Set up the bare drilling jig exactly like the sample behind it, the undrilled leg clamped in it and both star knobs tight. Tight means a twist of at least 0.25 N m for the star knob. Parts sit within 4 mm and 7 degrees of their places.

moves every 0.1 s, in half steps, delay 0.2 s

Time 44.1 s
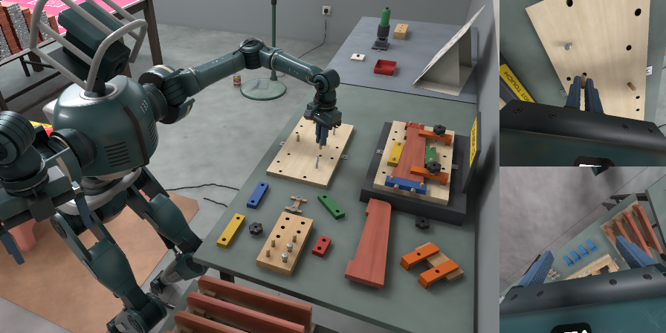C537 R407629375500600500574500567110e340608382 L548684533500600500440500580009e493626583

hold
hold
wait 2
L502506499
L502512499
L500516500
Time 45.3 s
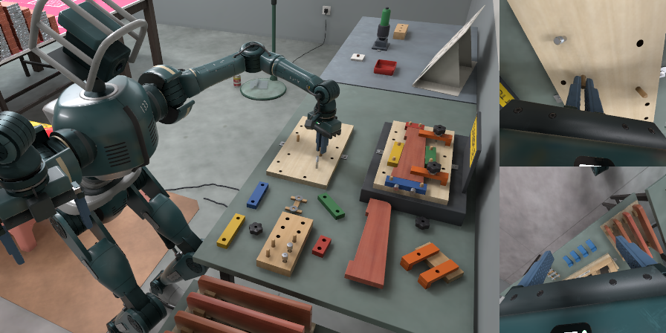C537 R407629375500600500574500567110e340608382 L549693535500600500440500580009e493629584

hold
L500500500500500500500
hold
L500496500
L500478500
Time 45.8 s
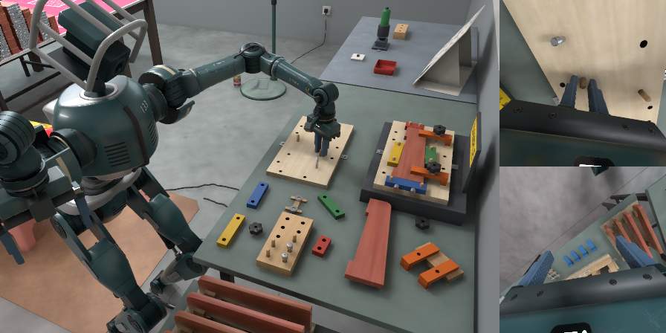C537 R407629375500600500574500567110e340608382 L549695535500600500440500580020e493630584

L500460494
L492450473
L484450446e508470476
L474458414
L466468389
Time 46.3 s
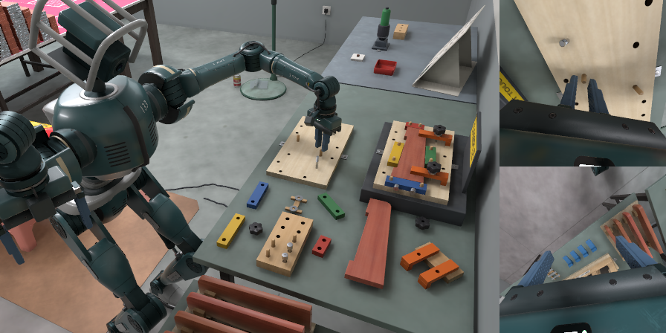C537 R407629375500600500574500567110e340608382 L549687532500600500440500580020e493628583

L463478379
L464484379500500500503
L464488377
L462490378e516478406
L462496378e509480400
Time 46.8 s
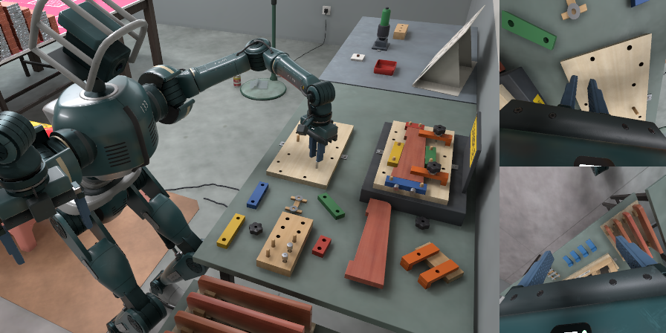C537 R407629375500600500574500567110e340608382 L540679503500600500440500580020e499620566

L464496377
L464500377
L462504378
L463510381
L467512391
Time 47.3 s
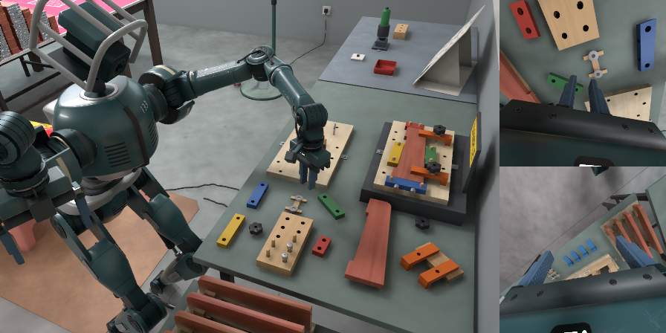C537 R407629375500600500574500567110e340608382 L530677469500600500440500580023e502617538

L471516408
L478522425
L487528449499498498500
L492530469
L497518486
